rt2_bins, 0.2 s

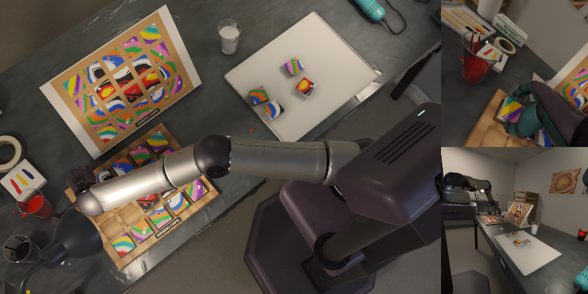R 454 627 46, 0 0 -100, 99 13 0, 45, tips 15 16 124, 24 76 125, 6 77 125, -10 43 56, -22 42 51. Base. Camera -64 463 1448, 29 -17 -94, -51 -86 0

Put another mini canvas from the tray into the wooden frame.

0 127 128 125 128 128 128 174 128 128 128 128 128 128 128 128 128 128 128 128 128 128 128 128 128 128
